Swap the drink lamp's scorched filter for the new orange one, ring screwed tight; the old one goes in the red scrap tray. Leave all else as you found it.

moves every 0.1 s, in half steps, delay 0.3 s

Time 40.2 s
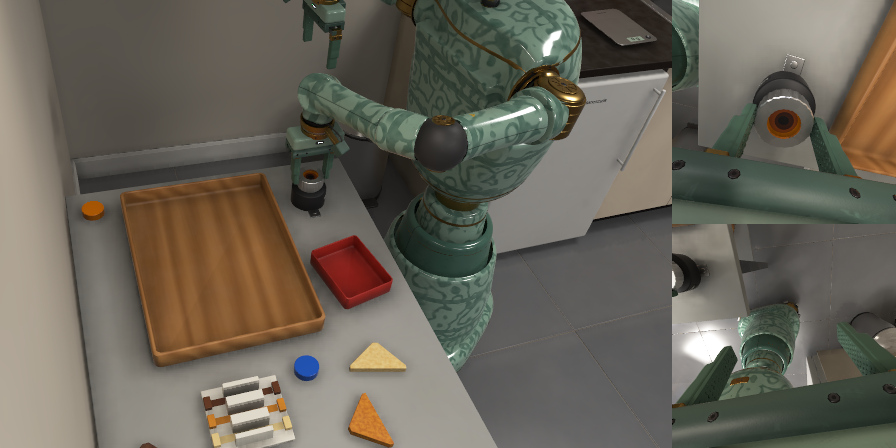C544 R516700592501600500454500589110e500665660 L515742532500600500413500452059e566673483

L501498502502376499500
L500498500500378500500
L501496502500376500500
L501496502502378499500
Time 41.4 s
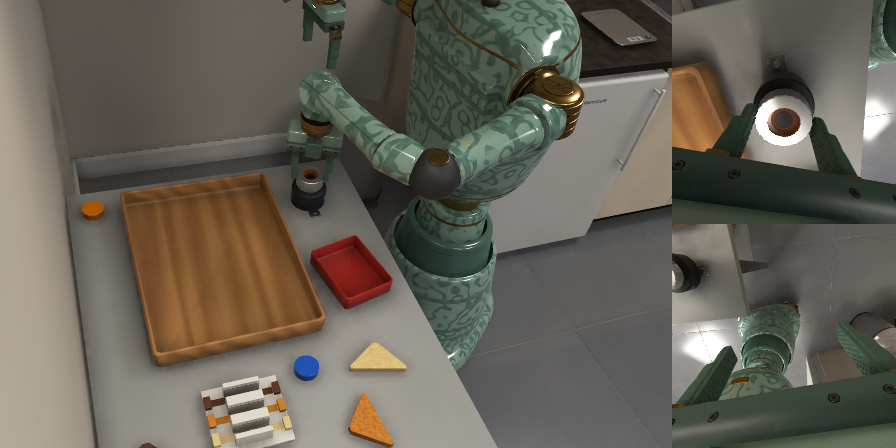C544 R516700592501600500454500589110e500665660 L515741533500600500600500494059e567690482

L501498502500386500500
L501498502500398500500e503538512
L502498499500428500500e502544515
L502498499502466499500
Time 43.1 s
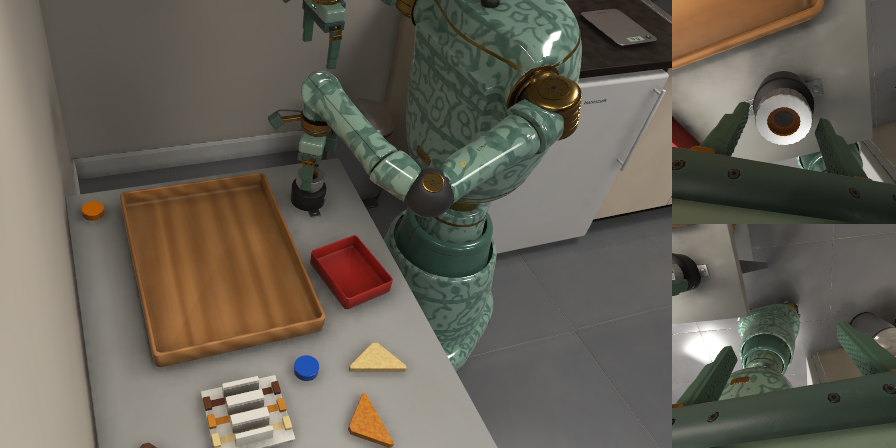C544 R516700592501600500454500589110e500666660 L515741533500600500518500598073e568702485

L501506502500548500500
L501502502500520500500
hold
L502498499500500500500
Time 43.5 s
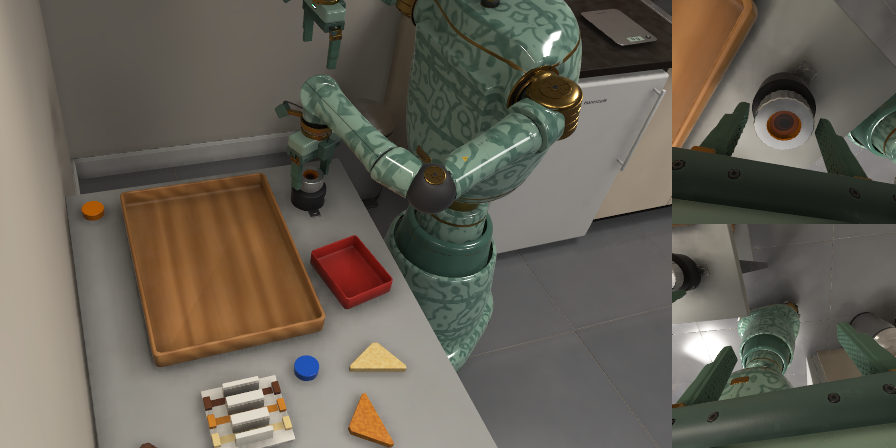C544 R516700592501600500454500589110e500665660 L515743533500600500575500566073e568697483

hold
hold
L501498502500500500462
hold
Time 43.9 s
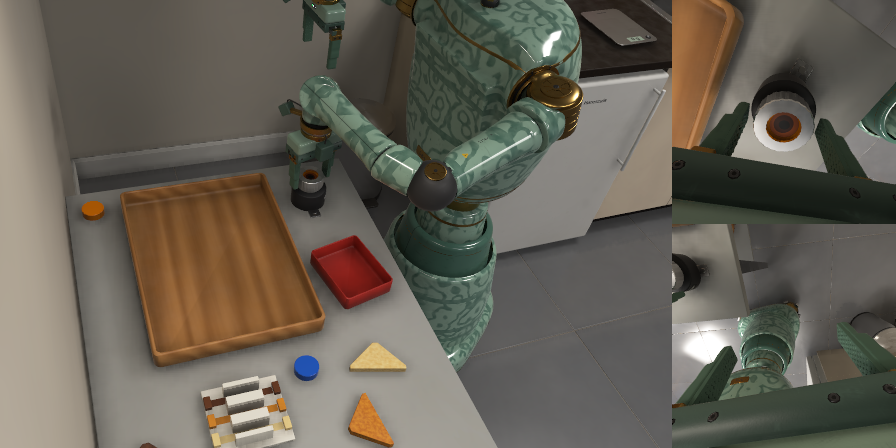C544 R516700592501600500454500589110e500665660 L515744533500600500581500559073e567696483

hold
hold
hold
L502496499
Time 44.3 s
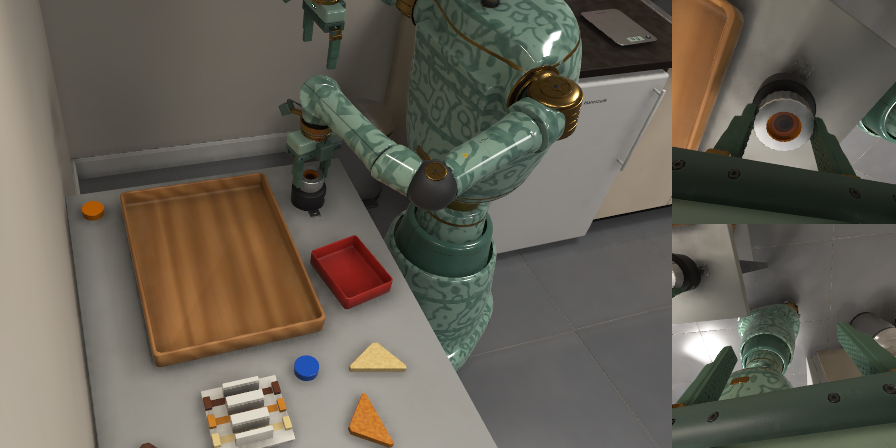C544 R516700592501600500454500589110e500665660 L515744533500600500581500559057e567696483

L502494499
L502490499
hold
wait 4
L501498502
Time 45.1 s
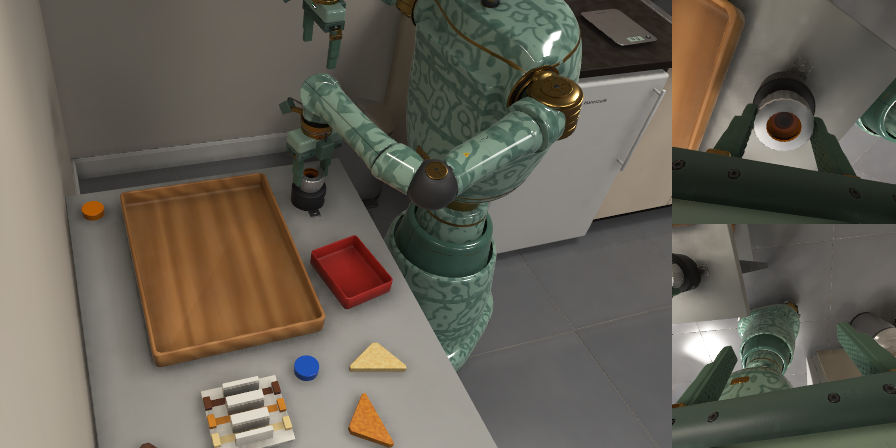C544 R516700592500600500454500589110e500665660 L516742533500600500581500559057e567696483

R503498501500500500460 L501494502500494500500
R501498502500500500460 L500486500500484500500
R501504490499500503461 L500476500500478500500
R500510472 L501466502500478500500
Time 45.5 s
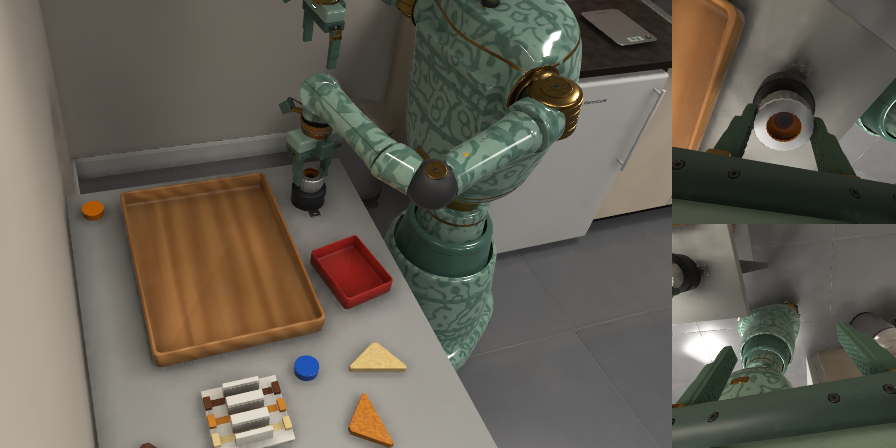C544 R516700592501600500454500589110e500665660 L516742533500600500580500559057e567696483

R500520449500502500500 L499460487500482500500
R500528428500504500500 L492458458500486500500
R499532415500504500500 L487468429500488500500
R500536408500504500500 L481484407500486500500
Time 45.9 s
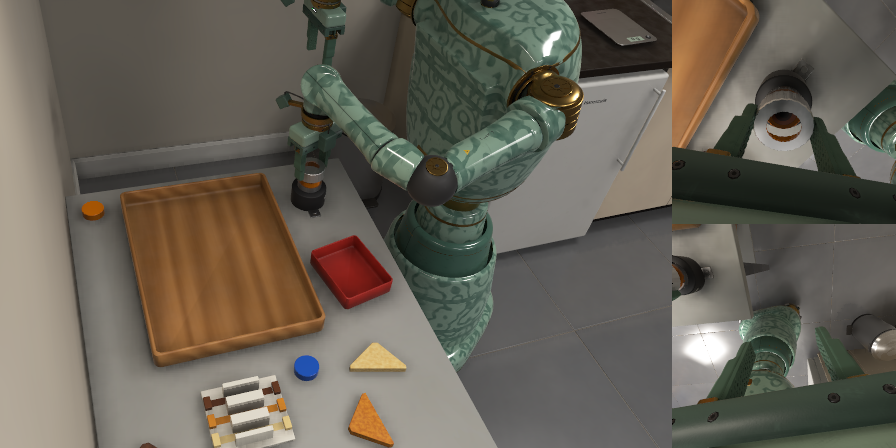C544 R516701590499600500454500589067e499666658 L515738533500600500572500570057e567694483

R501538407498504501500 L479496396500482500500
R500538405498504501500 L476498391498482501500
R499536406498504501500e504524412 L476498391498482501500
R499536406498504501500e510526413 L479498392498482501500
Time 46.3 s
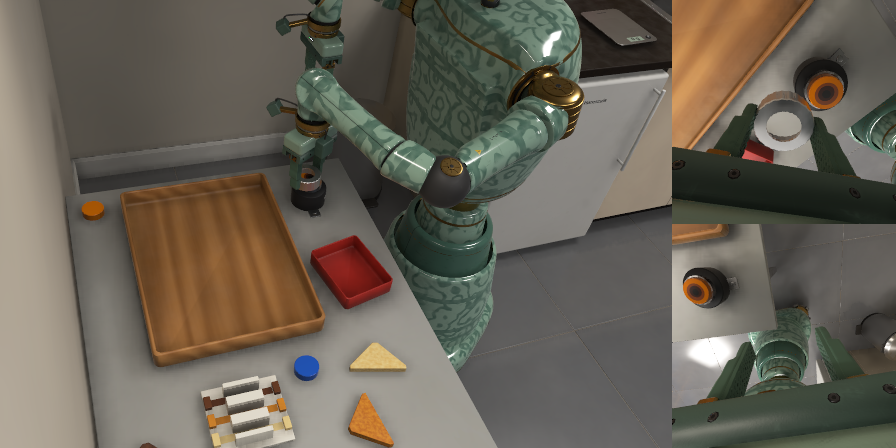C544 R515708572500600501457499590067e496668640 L513731519500600500564499577057e570689477

R500540408498504501500 L478498395498484501500
R500544412498504501500 L477498397498488501500
R499554422498504501500 L482498413500492500500
R499566438498504501500 L485498435
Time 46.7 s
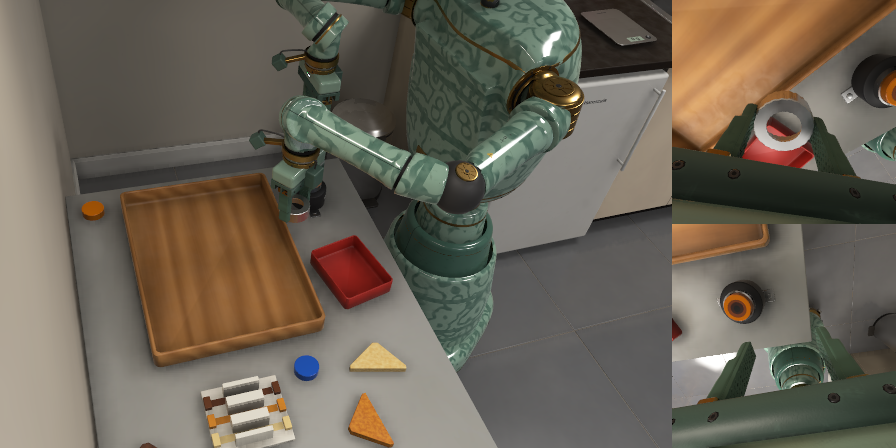C544 R515717549500600501460499592067e497673621 L507731492500600500551500586057e575687472

R500566461498504501500 L491498461
R502554483 L496498486
R500534496497502499500
R500514500 L501498502498500501500
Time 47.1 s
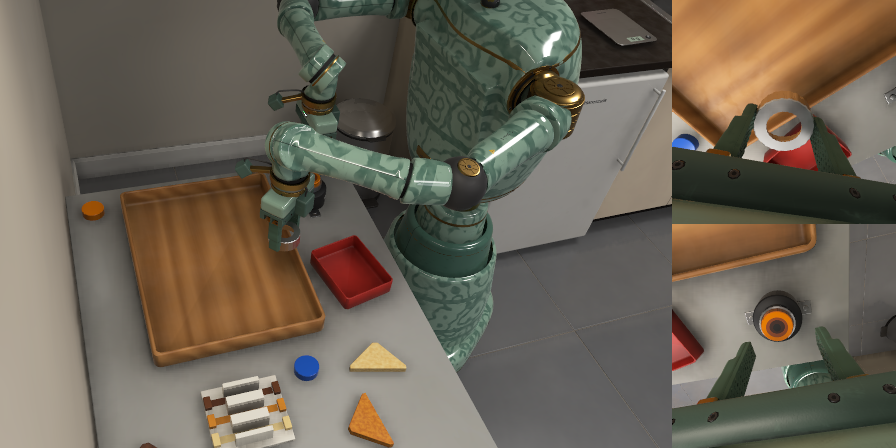C544 R515730534500600501463499593067e501679606 L504731475500600501547499588057e576684472

R500502500498500501500 L501500502
hold
hold
hold
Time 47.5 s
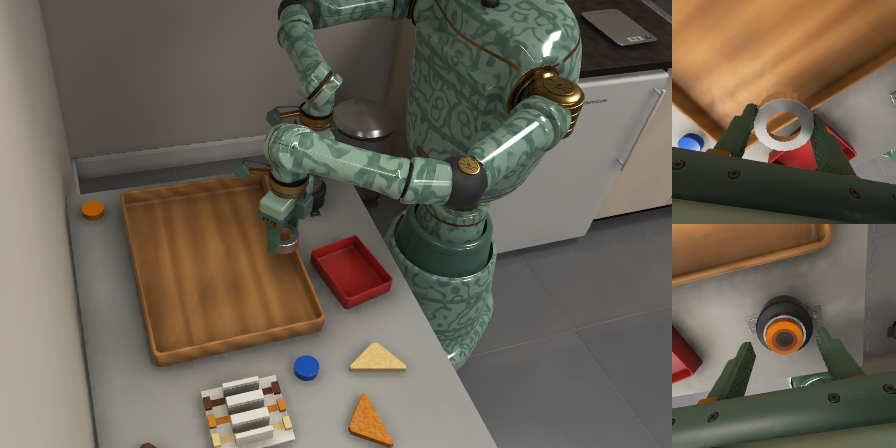C544 R515736533501600500464500593067e502684604 L503731474500600500547500588057e575684472

R501498502
R501496502
hold
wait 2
R504512502e501518502
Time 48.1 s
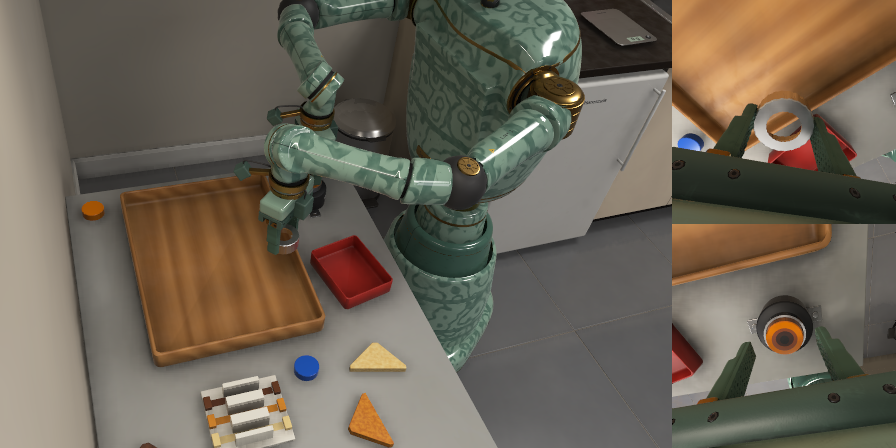C544 R515736533500600500464500593067e502684604 L503731474500600500547500588057e575684472

R506526503
R505528504
R501520502
R503510501
R503504501
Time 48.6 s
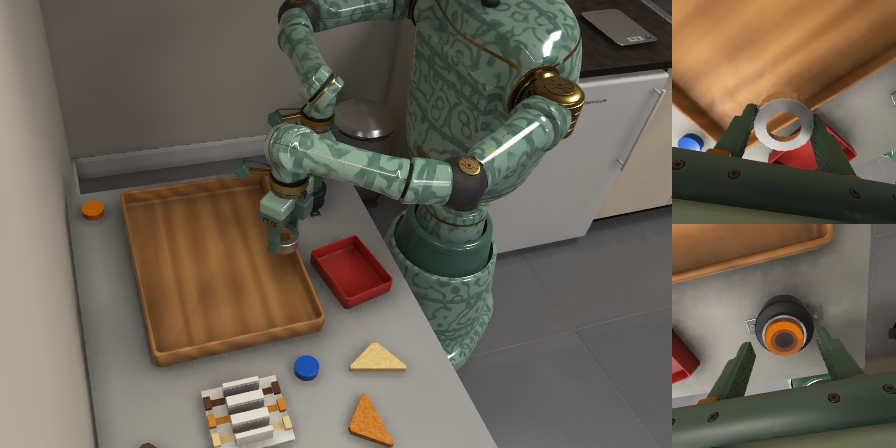C544 R516739533500600500464500593067e502687604 L503731474500600500547500588057e575684472

hold
hold
R500498500500500500473
hold
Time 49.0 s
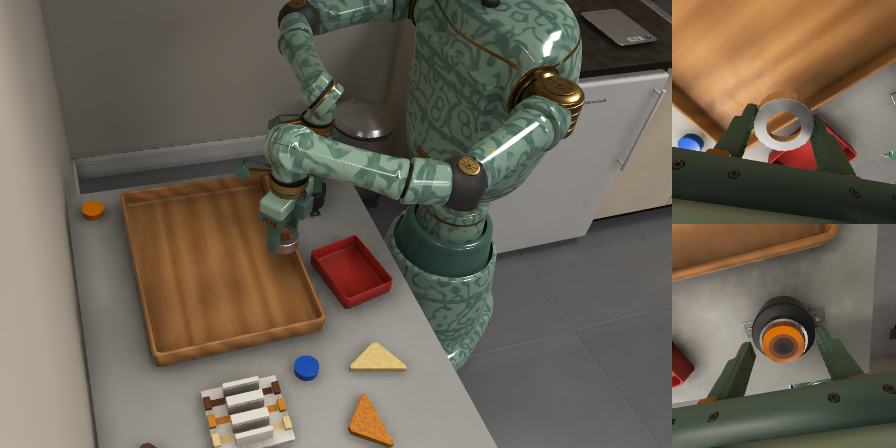C544 R516742533500600500464500593067e502689604 L503731474500600500547500588057e575684472

hold
hold
hold
R501498502500500500497
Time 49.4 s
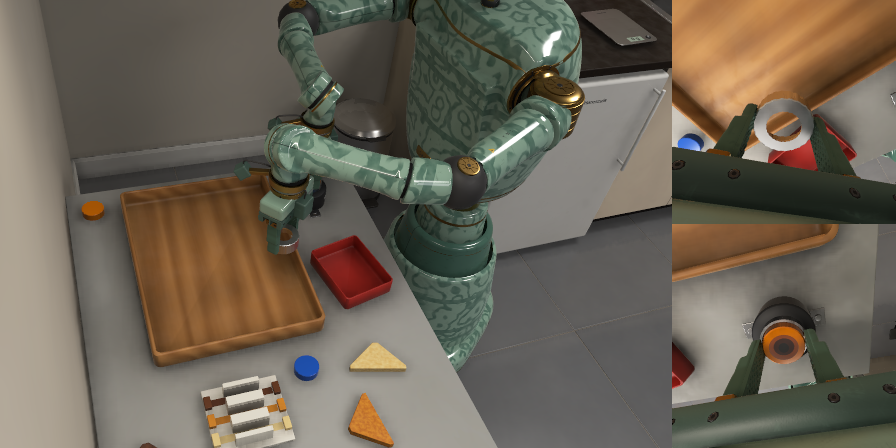C544 R516742533500600500464500593042e502689604 L503731474500600500547500588057e575684472

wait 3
R500492500
R500484500
R503474501
R500468504
R484466523
R470468543
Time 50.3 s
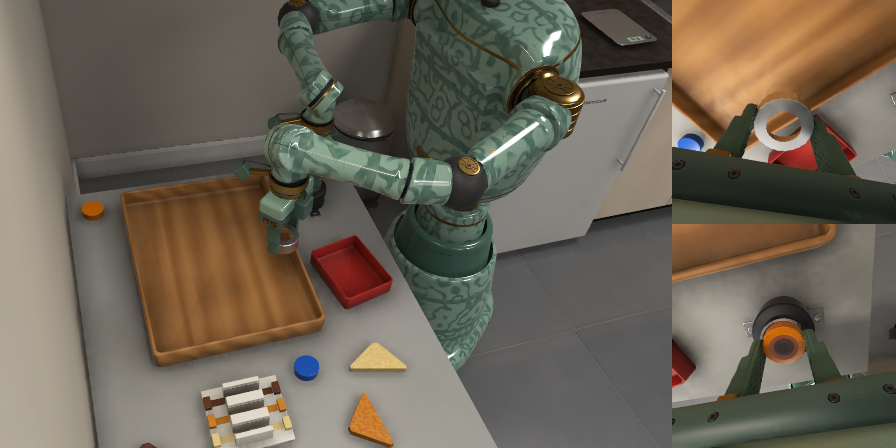C544 R516741533500600500464500593042e502688604 L503731474500600500547500588057e575684472

R468480549
R473492541
R485500522
R495500507
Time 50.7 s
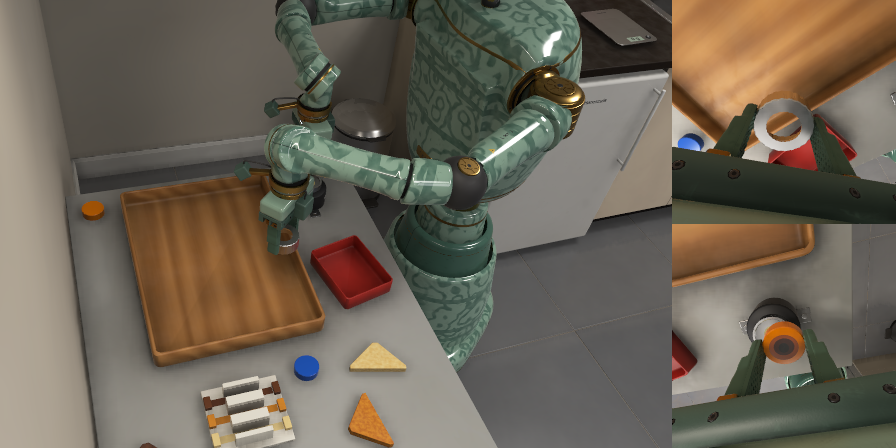C544 R513734536500600500464500593042e500683609 L503731474500600500547500588057e575684472

hold
hold
hold
B502499507
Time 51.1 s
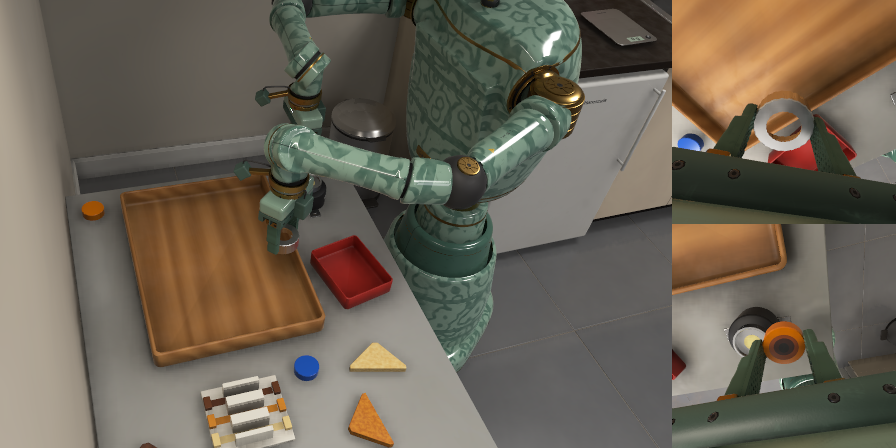C544 R508733543500600500464500593042e498682615 L503731474500600500547500588057e575684472

B505498518
B508496531
B510494543
B513493554
B516493562
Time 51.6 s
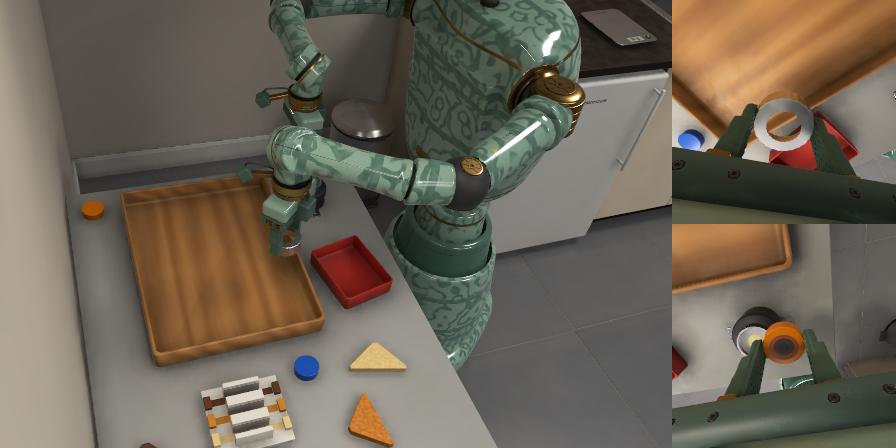C544 R509733540500600500462500592042e496682612 L505731471500600500545500589057e577684471

B518492568
B519491573
B519491576
B518491575
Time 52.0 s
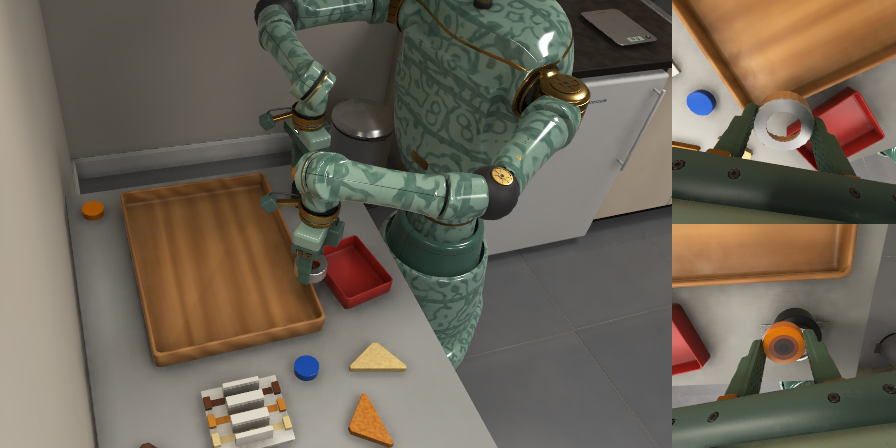C544 R512733524500600500448500585042e489682593 L519731455500600500530500595057e590684466

B518492572
B517492568
B515493560
B513494550
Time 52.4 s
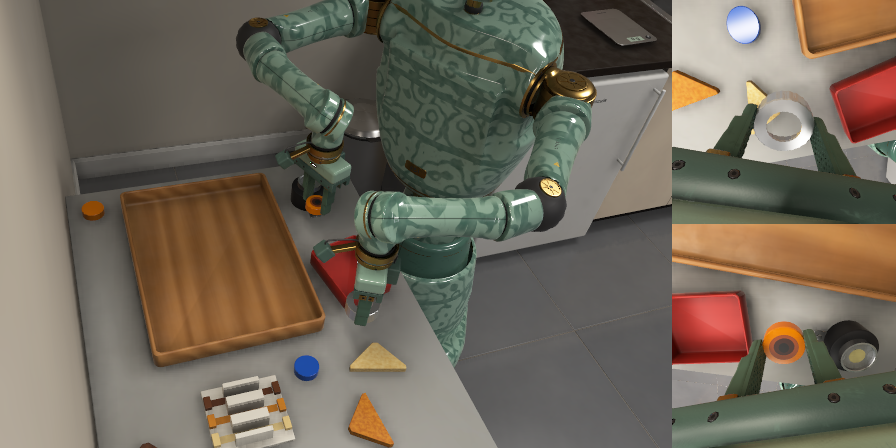C544 R521733501500600500430500571042e483682563 L543731436500600500508500600057e610684462

B510495539
B507496528
B504498515
hold
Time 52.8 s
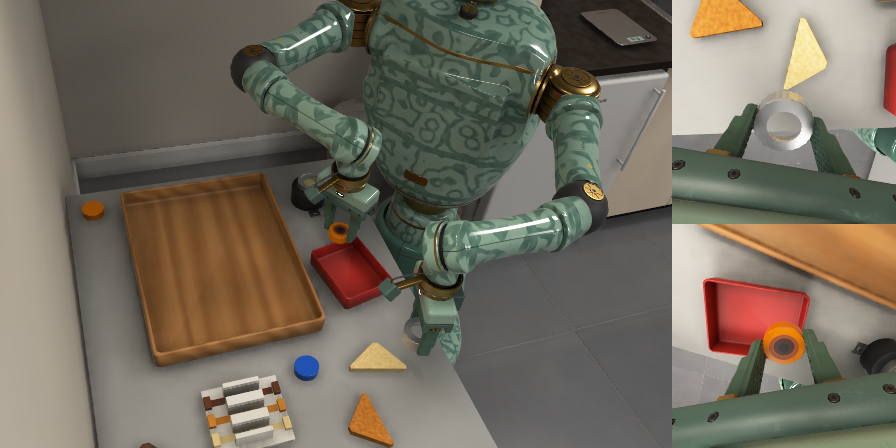C544 R532733484500600500418500557042e483682538 L566731424500600500490500599057e627684462

hold
hold
hold
hold
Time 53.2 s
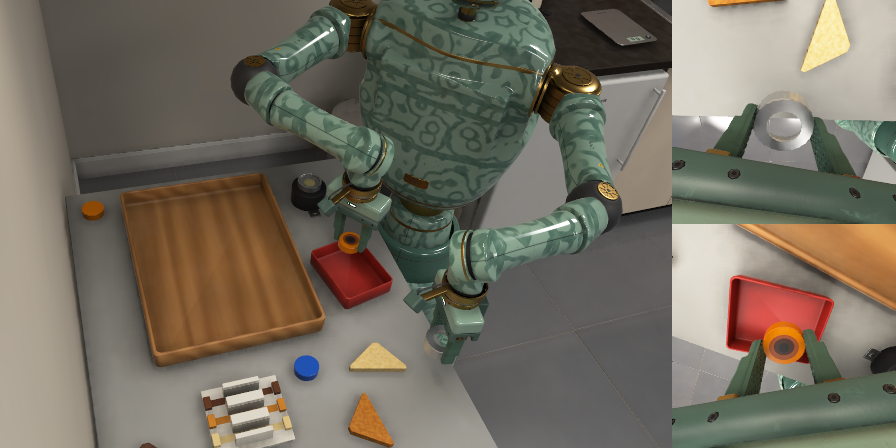C544 R536733479500600500415500553042e484682531 L573731421500600500484500599057e632684463

R506514499
R512534497
R515556498
R511568498
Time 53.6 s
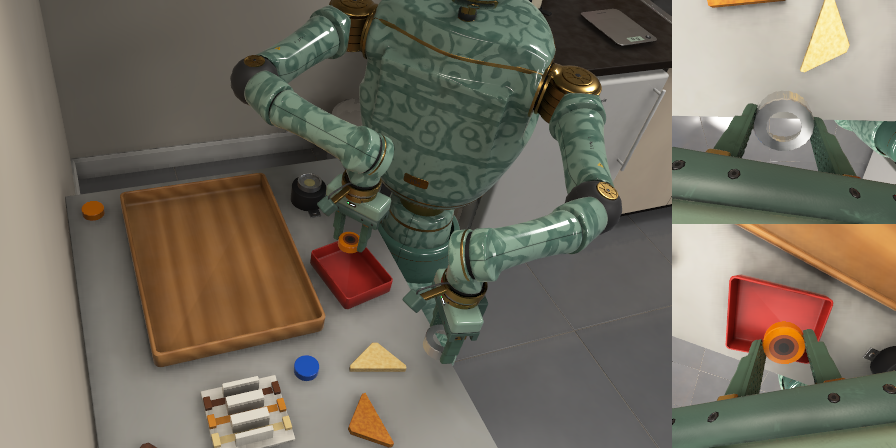C544 R536733479500600500415500553042e484682531 L573731421500600500485500599057e632684463

R504568500
R501558502
R501540502
R501524502
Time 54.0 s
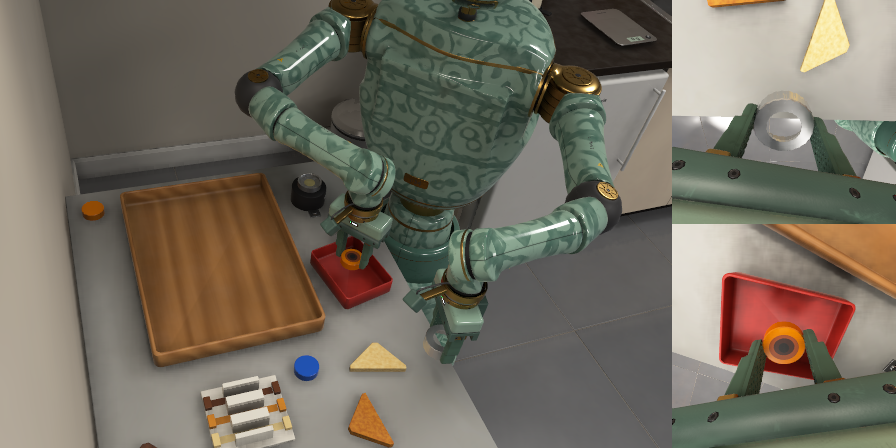C544 R538744479500600500415500553042e486688530 L573731421500600500485500599057e632684463

R501510502
hold
hold
R501504502500500500524
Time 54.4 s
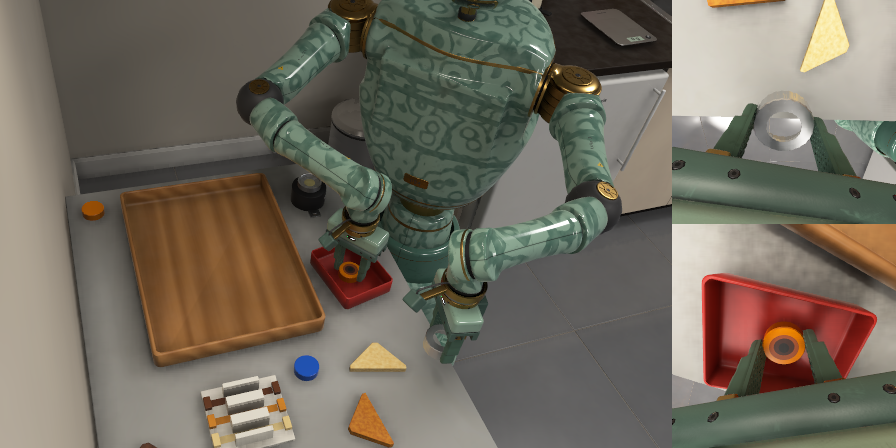C544 R538753479500600500415500553042e487694530 L573731421500600500485500599057e632684463

hold
hold
hold
R500484500
R500464500e497486499
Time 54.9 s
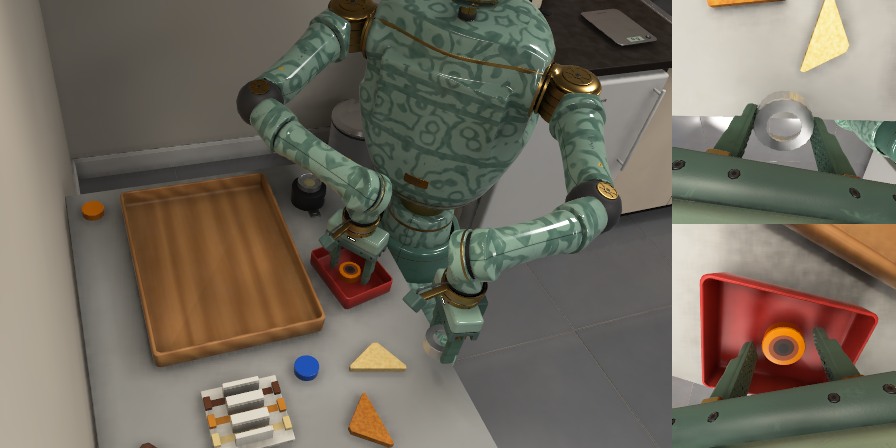C544 R538754479500600500415500553066e487694530 L573731421500600500485500599057e632684463

R492440502e489472502
R481418507
R454426513
R421458520
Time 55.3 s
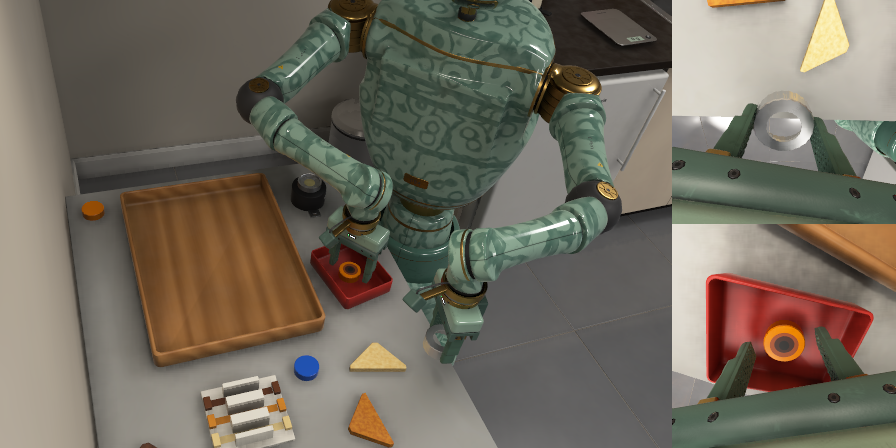C544 R538752479500600500415500553066e487693530 L573731421500600500485500599057e632684463

R399484526
R391496527498500501500
R391498527496504505500e444498567
R393500527494510506500e450502569
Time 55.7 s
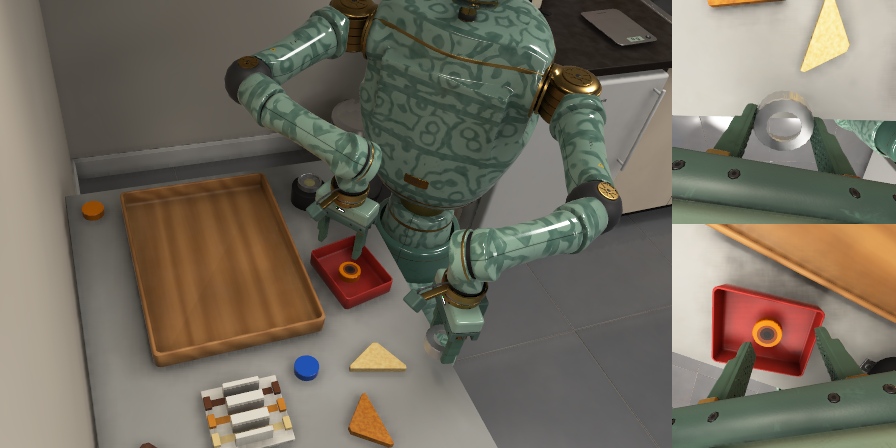C544 R528737481500600500415500553066e479684535 L573731421500600500484500599057e632684463

R392500526494516506500e454500568
R391500527492522507500
R390498525492528507500
R391498527493530508500
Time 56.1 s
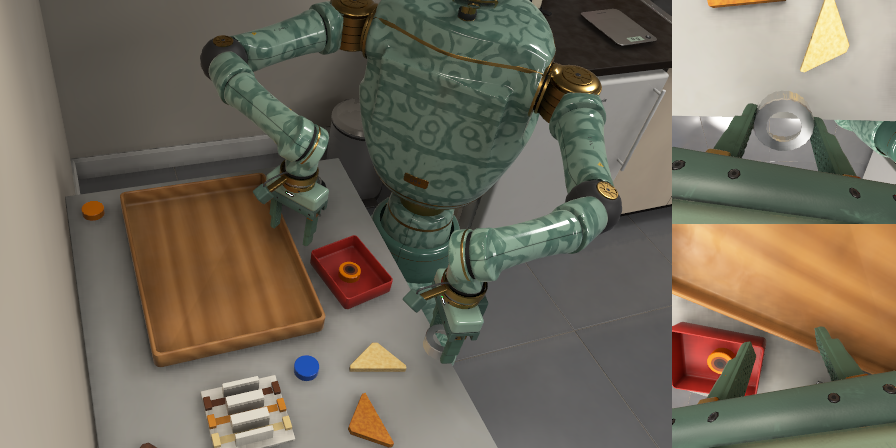C544 R505737486498600496417500556066e466683549 L573731421500600500485500599057e632684463

R392498528493530508500
R392498526493528508500
R391498527494528510500
R391498527496528509500
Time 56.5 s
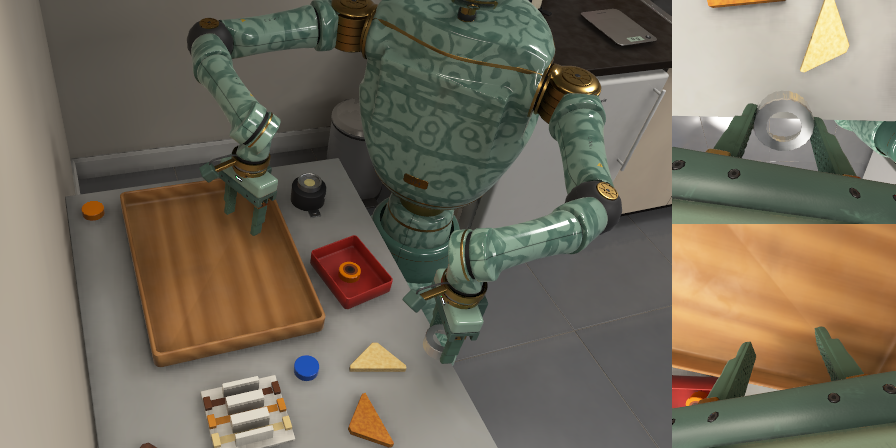C544 R480737492492599492429500571066e458682564 L573731421500600500485500599057e632684463

R391498527496530509500
R392498528494530510500
R392498528496526509500
R392498528497520506500
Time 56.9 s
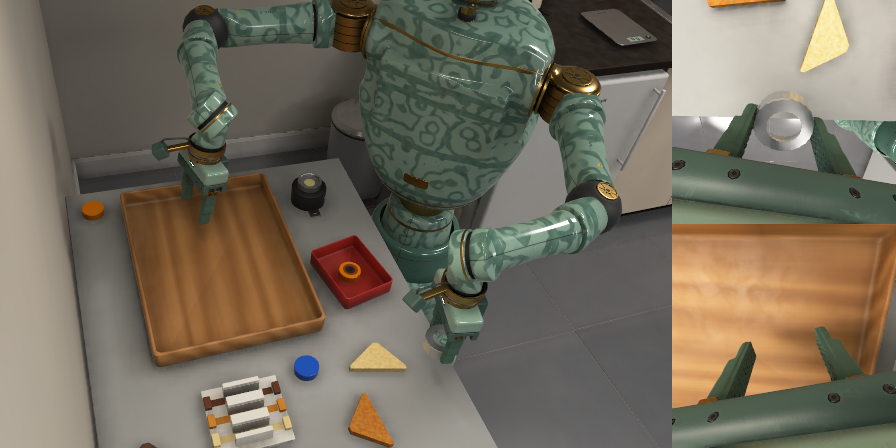C544 R459737496485598490444500583066e455682575 L573731421500600500485500599057e632684463

R392498528499512505500
R393500527
R402514522
R413538518
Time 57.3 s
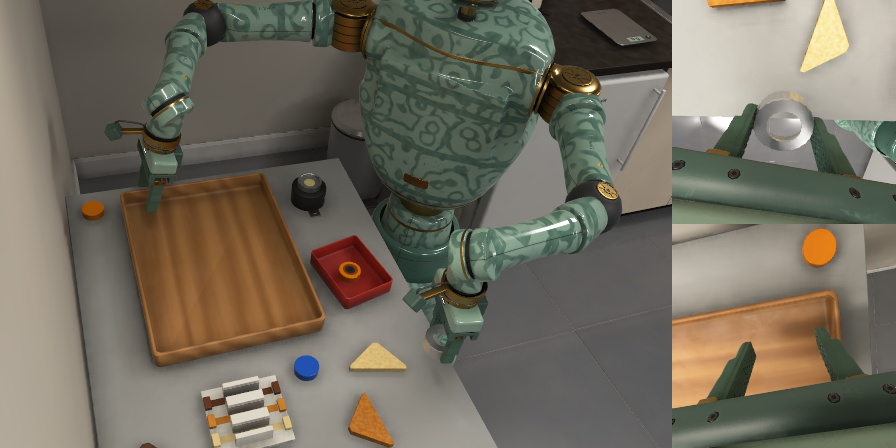C544 R432736503477597491463500593066e454682580 L573731421500600500485500599057e632684463

R439552510
R467552503
R487538498
R499516498
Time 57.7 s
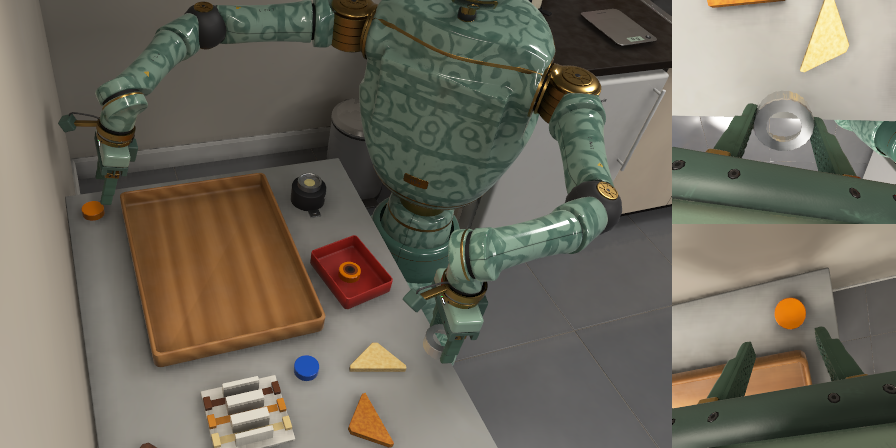C544 R411740508476597491465500594066e454684578 L573731421500600500485500599057e632684463

hold
hold
hold
hold
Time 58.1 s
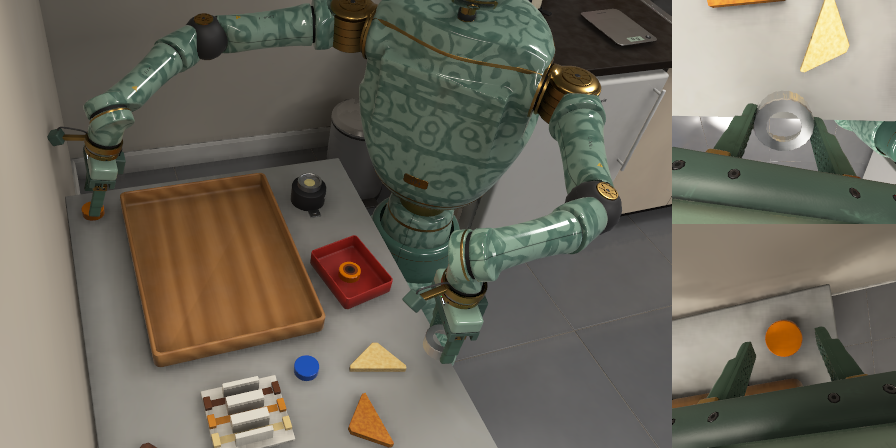C544 R406749508476597491465500594066e455687576 L573731421500600500485500599057e632684463

hold
R502498499
hold
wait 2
R498512501
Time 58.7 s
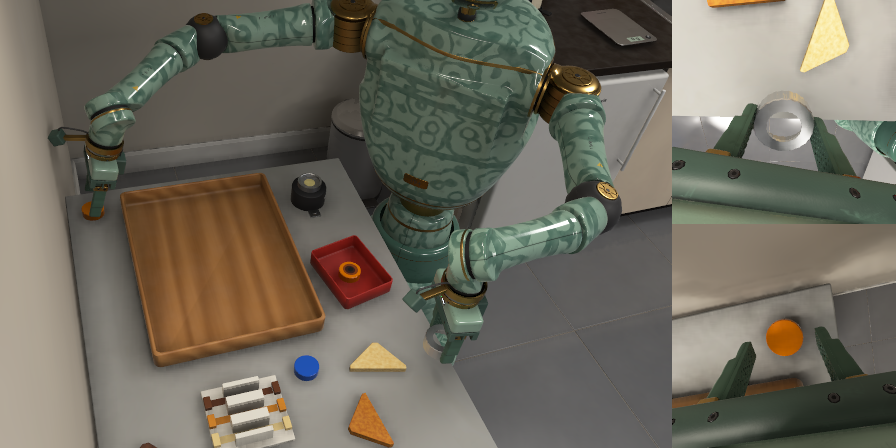C544 R406749508476597491465500594066e455687576 L573731421500600500485500599057e632684463

R496524500
R497526499
R500518500
R501510502
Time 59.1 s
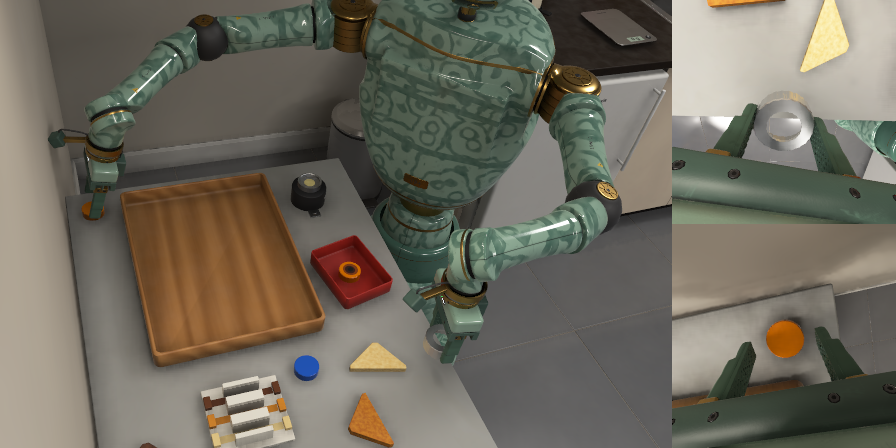C544 R406750508476597491465500594066e455688575 L573731421500600500485500599057e632684463

hold
hold
hold
R501498502500500500474
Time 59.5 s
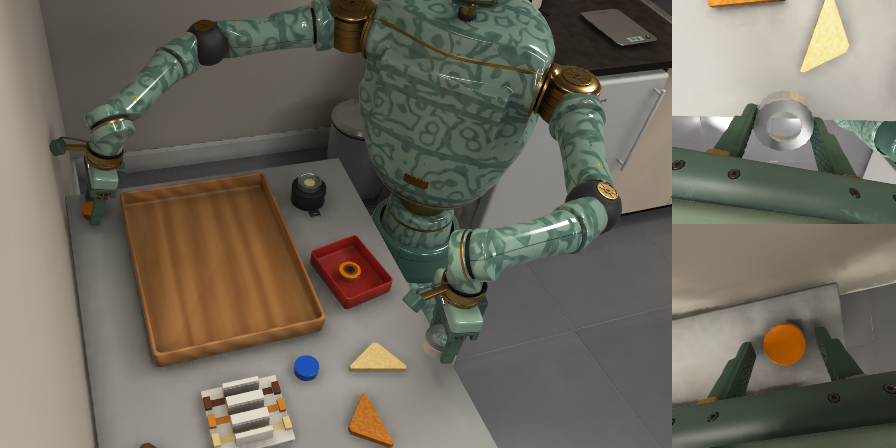C544 R405754507476597491465500594066e456690574 L573731421500600500485500599057e632684463

hold
hold
hold
R500486500500500500497
R500466500
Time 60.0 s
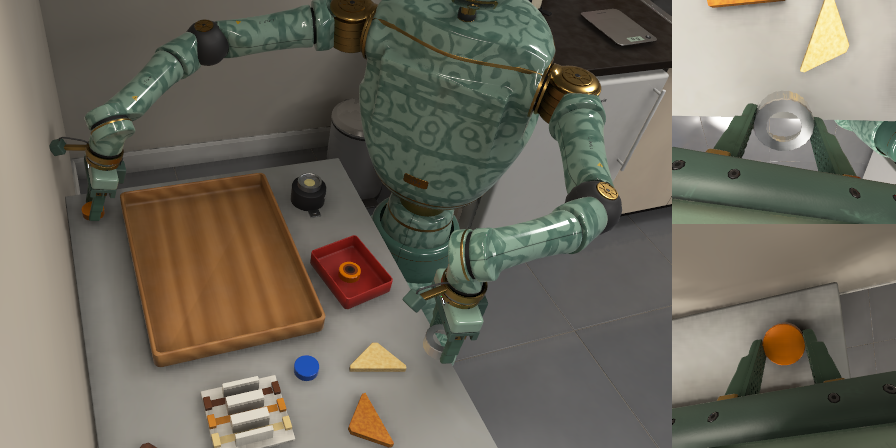C544 R405754507476597491465500594042e456690574 L573731421500600500485500599057e632684463

R507442500
R520420498
R542420492
R570436485
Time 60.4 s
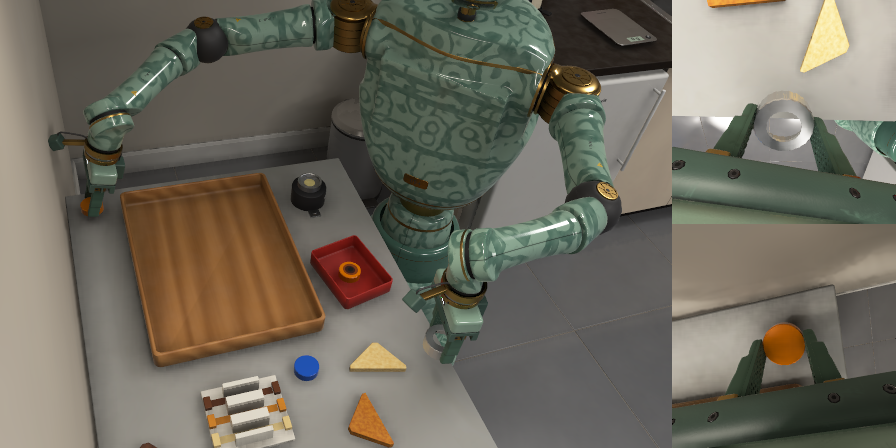C544 R405749507476597491465500594042e455688574 L573731421500600500485500599057e632684463

R589458478500500500500
R600480477
R604496476500498500500e501506497
R606500475499494498500
